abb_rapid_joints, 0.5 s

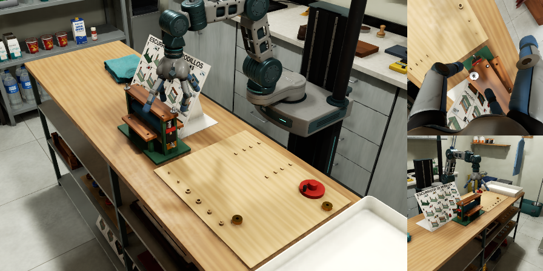R joints -2 6 9 91 -3 76 77, 608 -18 220, 7 1 -100, 19 -98 1, 74, tips 0 -48 163, 116 0 145, 0 46 162, -116 0 145. Torso joints 590. Base. Camera 1209 986 875, -48 -67 -56, -81 59 0
MoveAbsJ [-1.7,6.2,9.0,91.0,-2.9,76.0,77.4], vmax, fine, tool0;
g_MoveTo 74.4;
Set_thumb [0.0,-47.6,162.7];
Set_index [115.9,0.0,144.5];
Set_middle [0.0,45.8,162.4];
Set_ring [-116.0,0.0,144.7];
Set_torso [589.8];
Set_base [0.0,0.0,0.0];

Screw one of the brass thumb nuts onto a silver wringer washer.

g_MoveTo 160.4;
Set_thumb [0.0,-92.6,157.7];
Set_index [93.9,0.0,157.5];
Set_middle [0.0,93.7,157.7];
Set_ring [-93.1,0.0,157.7];
